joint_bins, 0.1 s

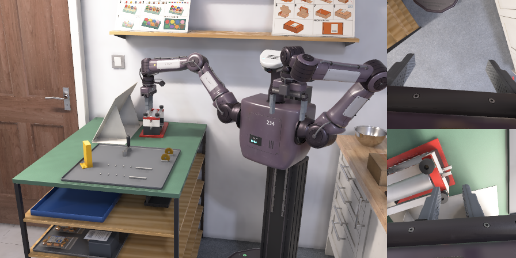R joints 6 135 -69 62 -59 66 115, 102 -772 190, -1 0 -100, 92 40 -1, 33. L joints 9 147 28 111 81 114 -64, 259 165 384, 0 0 -100, 0 100 0, 110. Torso joints 630. Base. Camera 1474 808 779, -70 -63 -33, -67 74 2

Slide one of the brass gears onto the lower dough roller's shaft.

136 138 130 147 131 121 116 132 128 128 128 128 128 128 128 255 128 128 128 128
